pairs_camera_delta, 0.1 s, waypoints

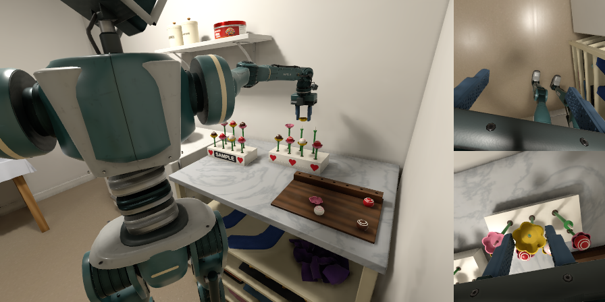R 382 -166 1047, 15 87 46, 75 20 -63, 45. L -679 -28 831, 8 92 38, 92 -21 33, 110. Base. Camera 508, -8 -92 -38

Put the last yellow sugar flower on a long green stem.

R: position x=-5 y=+11 z=-3 rotation rx=-0.1 ry=+0.1 rz=+0.0 grip=-2 | L: position x=+0 y=+0 z=+0 | base forward=+0 left=+0 turn_left=+0.0
